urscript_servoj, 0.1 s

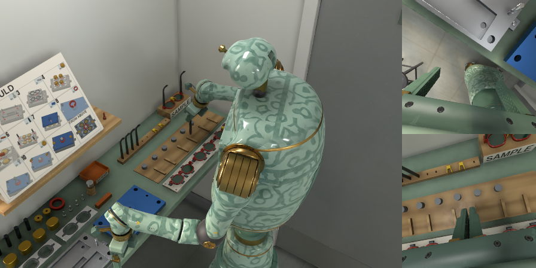R joints -15 39 7 112 53 -87 54, 363 -444 956, 40 -14 -90, -33 -94 0, 4. L joints 10 -5 9 97 41 -132 38, 387 263 910, 0 0 -100, 0 -100 0, 110. Torso joints 498. Base. Camera -93 1138 2321, 18 -73 -66, -97 -26 1
servoj([-0.2557, 0.6741, 0.1247, 1.9592, 0.9208, -1.5150, 0.9447]) # right
rq_move(245) # right
servoj([0.1749, -0.0932, 0.1598, 1.6909, 0.7215, -2.2955, 0.6633]) # left
rq_move(0) # left
set_torso([0.498])
set_base([0.000, 0.000, 0.0000])

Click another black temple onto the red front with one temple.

servoj([-0.4761, 0.6755, 0.2711, 2.0502, 0.9351, -1.4307, 0.8802]) # right
rq_move(254) # right
servoj([0.1736, -0.0907, 0.1572, 1.6881, 0.7196, -2.2894, 0.6622]) # left
set_torso([0.499])
set_base([0.000, 0.000, -0.0001])
